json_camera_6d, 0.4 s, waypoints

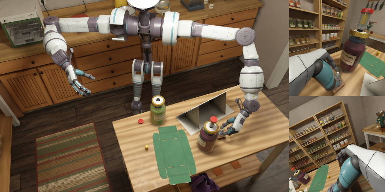R -333 -67 1404, 83 43 35, -10 74 -66, 102, tips 21 -3 153, 33 119 155, 9 120 154. L 537 236 1579, -61 45 65, 13 -75 65, 13, tips 21 -35 153, 24 -83 154, 9 -54 84. Base. Camera 1417, -2 -67 -74
{"right": {"position": [-0.333, -0.067, 1.404], "rotation": [0.546, -0.512, -0.663, -0.104, 0.744, -0.660], "gripper": 0.102, "thumb": [0.021, -0.003, 0.153], "index": [0.033, 0.119, 0.155], "middle": [0.009, 0.120, 0.154]}, "left": {"position": [0.537, 0.236, 1.579], "rotation": [-0.779, -0.486, -0.396, 0.134, -0.747, 0.651], "gripper": 0.013, "thumb": [0.021, -0.035, 0.153], "index": [0.024, -0.083, 0.154], "middle": [0.009, -0.054, 0.084]}, "base": [0.000, 0.000, 0.000]}

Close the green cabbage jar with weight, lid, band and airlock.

{"right": {"position": [-0.333, -0.067, 1.404], "rotation": [0.546, -0.512, -0.663, -0.104, 0.744, -0.660], "gripper": 0.103, "thumb": [0.020, -0.004, 0.153], "index": [0.034, 0.120, 0.155], "middle": [0.009, 0.120, 0.154]}, "left": {"position": [0.537, 0.215, 1.556], "rotation": [-0.779, -0.486, -0.396, 0.134, -0.747, 0.652], "gripper": 0.000, "thumb": [0.024, -0.057, 0.146], "index": [0.027, -0.061, 0.147], "middle": [0.009, -0.054, 0.079]}, "base": [0.000, 0.000, 0.000]}
